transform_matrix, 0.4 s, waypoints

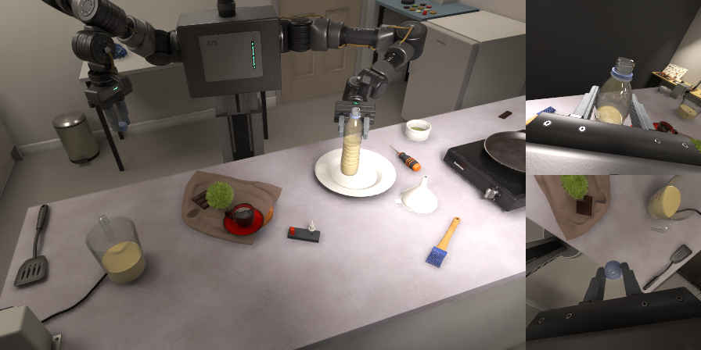R 526 -318 319, 0 0 -100, 88 -48 0, 29. L 621 302 271, 94 -31 -10, -32 -95 0, 52. Base. Camera 1422 12 796, -78 4 -62, 10 99 -6
right matrix: 0.481 0.877 0.000 0.526 0.877 -0.481 -0.003 -0.318 -0.002 0.001 -1.000 0.319; gripper: 0.029
left matrix: 0.092 -0.315 0.944 0.621 -0.027 -0.949 -0.314 0.302 0.995 0.004 -0.096 0.271; gripper: 0.052
base: 0.000 0.000 0.000

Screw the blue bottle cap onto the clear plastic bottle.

right matrix: 0.474 0.881 0.000 0.528 0.881 -0.474 -0.003 -0.314 -0.002 0.001 -1.000 0.319; gripper: 0.026
left matrix: 0.087 -0.361 0.929 0.634 -0.031 -0.933 -0.359 0.271 0.996 0.002 -0.093 0.273; gripper: 0.050
base: 0.000 0.000 0.050
